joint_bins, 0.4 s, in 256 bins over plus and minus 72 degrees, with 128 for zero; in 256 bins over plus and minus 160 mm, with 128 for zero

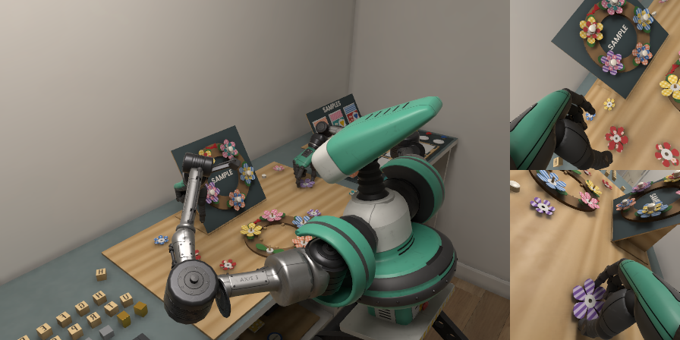R joints 112 68 -103 73 131 -76 -79, 553 -382 24, 0 0 -100, 22 98 0, 39, tips 15 10 125, 15 83 126, 7 44 74, -9 40 66, -21 39 60. L joints 118 69 -78 117 90 -76 25, 513 206 192, 0 0 -100, -91 42 0, 43, tips 15 -7 125, 15 -87 126, 6 -43 74, -10 -40 66, -22 -40 59. Torso joints 148. Base. Camera -290 842 829, 60 -66 -45, -75 -67 -2

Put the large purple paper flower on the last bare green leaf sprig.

129 128 128 128 128 127 129 88 128 129 128 128 126 128 128 128 126 127 129 125 128 129 126 128 128 128 128 128 128 128 115 128 128 128 128 128 128 128 128 128 128 128 128 128 128 128 128 128 128 128
